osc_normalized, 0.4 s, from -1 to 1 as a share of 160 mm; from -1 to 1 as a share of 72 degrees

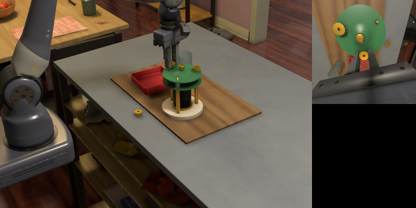R 527 -86 166, 0 0 -100, -96 -26 0, 23. Base. Camera -214 -1224 842, 44 73 -52, 85 -53 -4

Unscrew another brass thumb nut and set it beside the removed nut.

[0.000, 0.000, 0.000, 0.001, 0.005, 0.635, 1.00, 0.000, 0.000, 0.000]
